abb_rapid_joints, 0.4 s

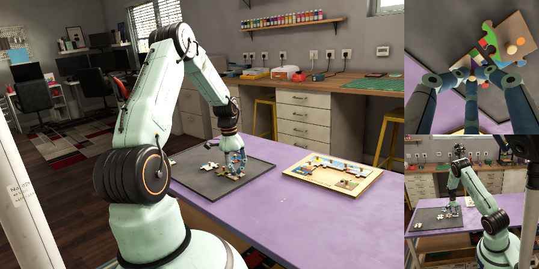R joints 71 42 97 6 41 3, 129 -501 855, -8 2 -100, 19 -98 -4, 9, tips 0 -12 147, 11 7 147, -10 6 148. Torso joints 270. Base. Camera -530 262 1379, 69 -64 -34, -71 -69 -13
MoveAbsJ [71.0,42.4,96.6,6.1,41.2,3.4], vmax, fine, tool0;
g_MoveTo 8.7;
Set_thumb [0.0,-11.7,147.5];
Set_index [11.5,6.8,147.4];
Set_middle [-10.3,6.0,147.8];
Set_torso [270.4];
Set_base [0.0,0.0,0.0];

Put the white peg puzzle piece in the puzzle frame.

MoveAbsJ [71.2,41.2,96.7,6.0,42.3,3.4], vmax, fine, tool0;
g_MoveTo 0.0;
Set_thumb [0.0,-5.7,143.6];
Set_index [4.5,2.8,143.4];
Set_middle [-2.2,1.9,142.9];
